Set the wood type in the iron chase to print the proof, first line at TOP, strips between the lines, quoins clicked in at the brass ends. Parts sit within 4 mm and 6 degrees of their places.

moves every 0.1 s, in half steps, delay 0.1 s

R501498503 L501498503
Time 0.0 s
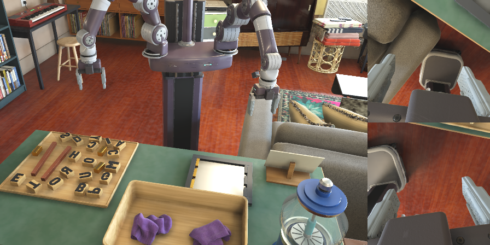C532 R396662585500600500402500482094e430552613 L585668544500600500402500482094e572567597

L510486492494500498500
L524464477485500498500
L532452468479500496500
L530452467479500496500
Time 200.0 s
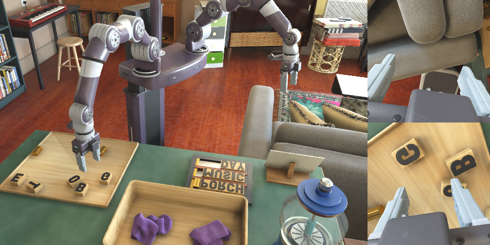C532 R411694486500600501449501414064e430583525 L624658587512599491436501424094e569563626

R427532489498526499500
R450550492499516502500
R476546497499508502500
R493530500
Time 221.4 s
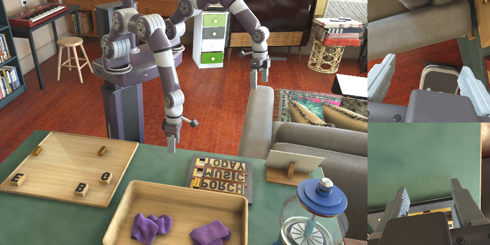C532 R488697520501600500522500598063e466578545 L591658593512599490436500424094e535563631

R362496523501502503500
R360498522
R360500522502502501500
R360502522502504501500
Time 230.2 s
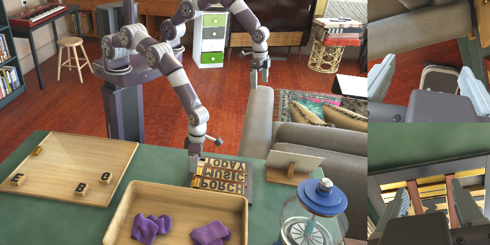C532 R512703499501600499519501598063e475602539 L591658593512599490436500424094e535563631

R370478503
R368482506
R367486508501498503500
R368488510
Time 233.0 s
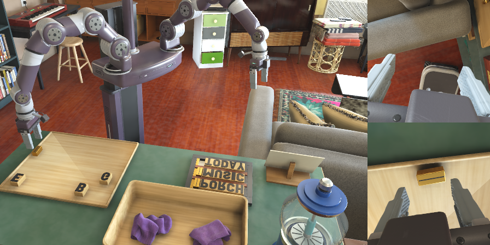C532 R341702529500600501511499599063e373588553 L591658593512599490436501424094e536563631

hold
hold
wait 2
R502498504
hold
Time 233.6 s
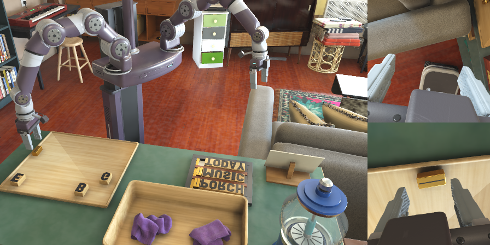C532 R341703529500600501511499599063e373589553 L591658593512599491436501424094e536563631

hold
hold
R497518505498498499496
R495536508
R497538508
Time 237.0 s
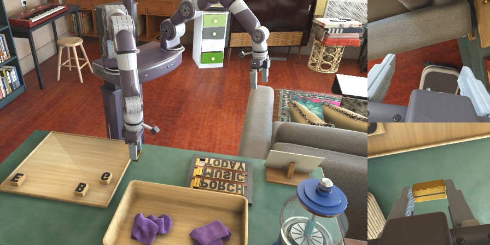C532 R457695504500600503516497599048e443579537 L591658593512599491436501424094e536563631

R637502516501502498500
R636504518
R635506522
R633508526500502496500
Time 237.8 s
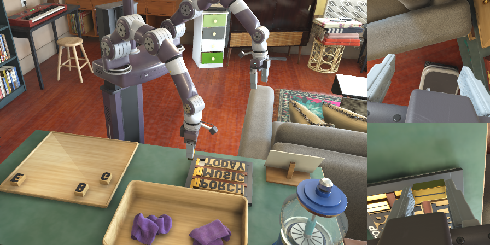C532 R512699513500600505518495598048e475592544 L591658593512599490436501424094e536562631

R547526516
R517524506
R503514502
hold
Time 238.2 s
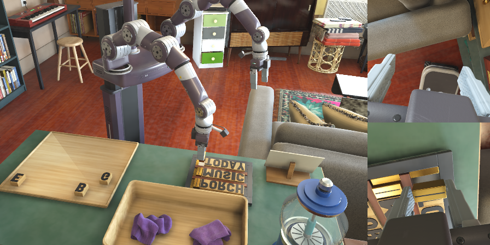C532 R521704516501600505519495598048e481600547 L591658593512599490436500424094e536562631

R497498501
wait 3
R497498501
hold
hold
R496510500500502500500
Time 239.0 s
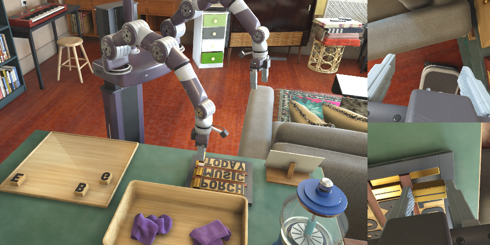C532 R521704516501600505519495598048e481600546 L591658593512599490436500424094e536562631

R495520497
R497516493
R500506493
R499506497493500500500
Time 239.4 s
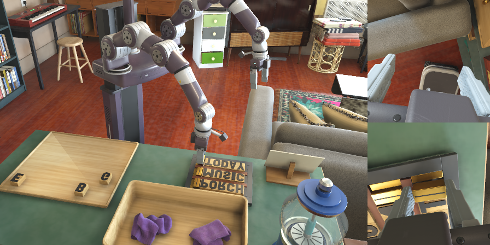C532 R521707515501600505519495598048e481603546 L591658593512599490436500424094e536562631

R499510502490500501500
R498512503492500502500
R496512502
R496512502
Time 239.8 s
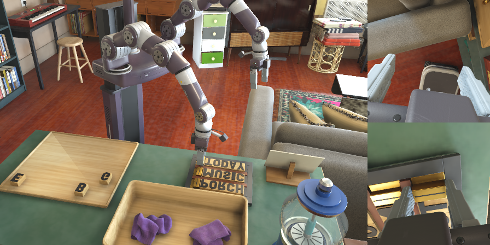C532 R521710515500600500519500598048e482604547 L591658593512599490436500424094e536562631

R497514501
R497520501
R497526501
R497524498500500500500
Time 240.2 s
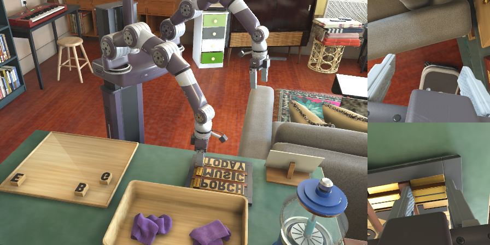C532 R521711515500600500519500598048e483606547 L591658594512599490436500424094e536562631

R496522500
R496510500
R496500500
R496498500
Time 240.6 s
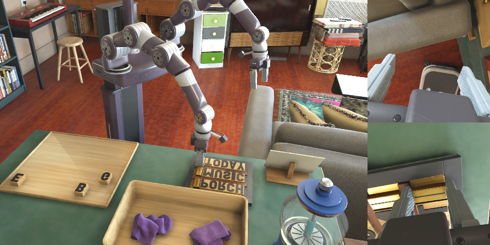C532 R521711515501600500520500598048e482606547 L591658593512599490436500424094e536563631

hold
hold
hold
R496496500
hold
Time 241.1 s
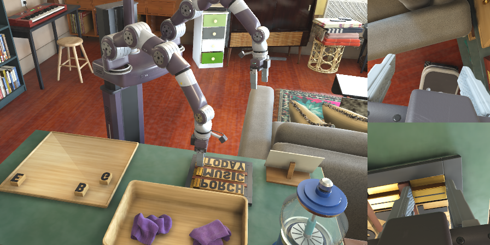C532 R521711515501600500520500598048e482605547 L591658593512599490436500424094e536562631

R497494498
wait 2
R497496498
R497498498500500500510
R496498500500500500509
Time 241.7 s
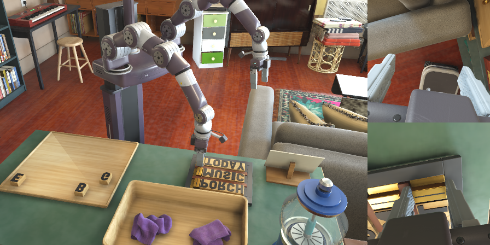C532 R521711515501600500520500598048e482605547 L591658593512599490436500424094e536562631

hold
hold
R499494502
R499472502
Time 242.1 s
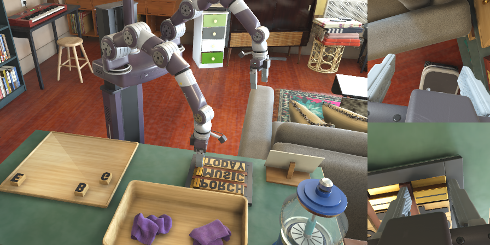C532 R521711515501600500520500598057e482605547 L591658593512599490435500424094e536562631

R499444502500500500537
R494410506
R481386514
R463376529
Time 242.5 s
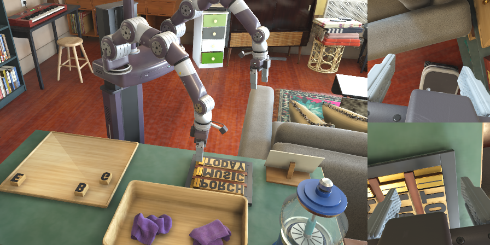C532 R520698516501600500520500598094e481596548 L591658593512599491436500424094e536562631

R446386544501500503500
R425412561
R413444570
R418480566
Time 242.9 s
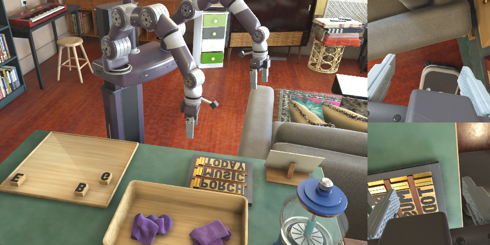C532 R505676528501600499520501598094e468568559 L591658593512599490436500424094e536563631

R432510554
R457526534e486504510 Le503502499
R480526516
R491514506
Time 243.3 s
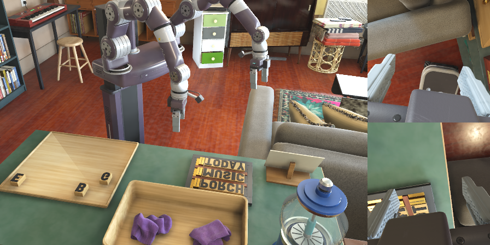C532 R496679535500600499520501598094e464566562 L591658593512599490436500424094e536563631

R496504502502500501500
hold
hold
hold
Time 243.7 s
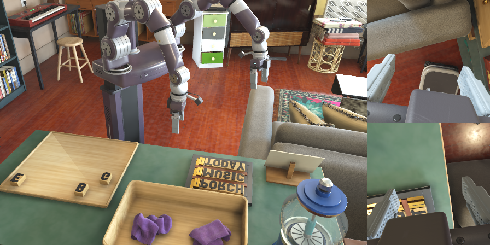C532 R496680535500600500520500598094e464567562 L591658593512599490436500424094e536562631

hold
hold
hold
hold
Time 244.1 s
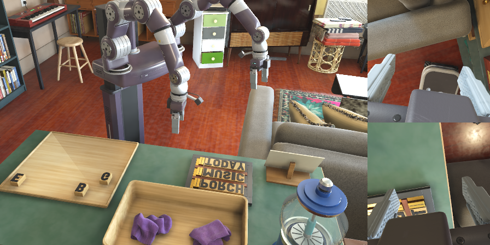C532 R496680535500600500520500598094e464567562 L591658593512599490436500424094e536563631

hold
hold
hold
hold
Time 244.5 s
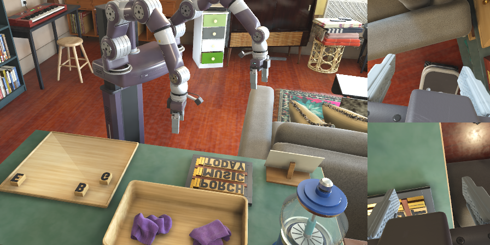C532 R496680535500600500520500598094e464567562 L591658593512599490436500424094e536562631

done
